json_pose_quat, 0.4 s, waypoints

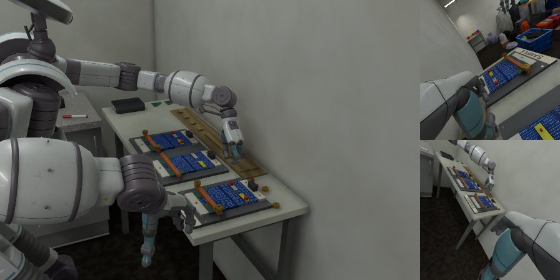R 297 -532 195, 0 0 -100, 83 56 0, 119, tips 21 -14 152, 30 130 154, 6 130 155. L 750 0 52, -1 -3 -100, 3 100 -3, 18, tips 24 -31 134, 25 -85 135, 9 -54 93. Base. Camera 41 -1286 824, 39 82 -42, 91 -42 2
{"right": {"position": [0.297, -0.532, 0.195], "rotation": [0.000, 0.467, 0.884, 0.001], "gripper": 0.119, "thumb": [0.021, -0.014, 0.152], "index": [0.030, 0.130, 0.154], "middle": [0.006, 0.130, 0.155]}, "left": {"position": [0.750, 0.000, 0.052], "rotation": [0.006, -0.015, -1.000, 0.014], "gripper": 0.018, "thumb": [0.024, -0.031, 0.134], "index": [0.025, -0.085, 0.135], "middle": [0.009, -0.054, 0.093]}, "base": [0.000, 0.000, 0.000]}

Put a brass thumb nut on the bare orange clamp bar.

{"right": {"rotation": [0.001, 0.467, 0.884, 0.002]}, "left": {"position": [0.820, -0.149, 0.038], "rotation": [-0.001, 0.009, -1.000, 0.016], "thumb": [0.024, -0.031, 0.133], "middle": [0.009, -0.055, 0.093]}}
